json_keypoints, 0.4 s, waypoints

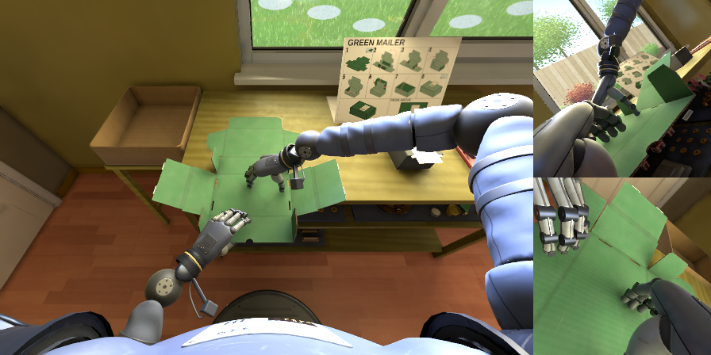R 493 3 17, 2 2 -100, 17 98 2, 87, tips 15 -5 124, 21 98 125, 4 96 126, -13 99 122, -27 96 107. L 344 73 15, 53 -42 -74, -58 46 -67, 63, tips 16 -8 124, 21 -85 125, 4 -85 125, -12 -86 122, -28 -88 109. Base. Head 0 54. Camera 118 -1 586, 59 0 -81, 0 -100 0
{"right": {"points": [491.0, 0.4, 136.5, 483.7, -49.8, 15.4, 502.3, 55.2, 17.7], "thumb": [14.9, -4.7, 124.3], "index": [21.0, 98.4, 125.2], "middle": [4.2, 95.7, 125.6], "ring": [-12.5, 98.5, 121.9], "little": [-27.3, 95.7, 106.6]}, "left": {"points": [281.0, 123.0, 103.9, 320.3, 91.7, -12.6, 368.2, 53.8, 43.0], "thumb": [15.6, -7.7, 124.1], "index": [21.0, -85.2, 125.3], "middle": [4.3, -85.4, 124.9], "ring": [-12.5, -85.7, 121.7], "little": [-27.7, -87.6, 109.3]}, "base": [0.0, 0.0, 0.000], "head": [0.001, 0.950]}

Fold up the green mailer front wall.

{"right": {"points": [492.0, 1.3, 118.4, 481.8, -55.0, -1.0, 501.4, 55.4, -2.1], "thumb": [15.0, -1.4, 125.0], "index": [21.0, 98.0, 125.6], "middle": [1.2, 112.8, 125.6], "ring": [-12.5, 98.2, 121.8], "little": [-27.7, 98.4, 105.3]}, "left": {"points": [318.6, 112.4, 150.7, 341.8, 95.8, 28.7, 392.9, 60.6, 64.3], "thumb": [14.3, -9.1, 124.0], "index": [21.0, -84.7, 125.3], "middle": [4.3, -85.6, 125.0], "ring": [-12.4, -85.1, 121.7], "little": [-27.6, -87.1, 109.3]}}
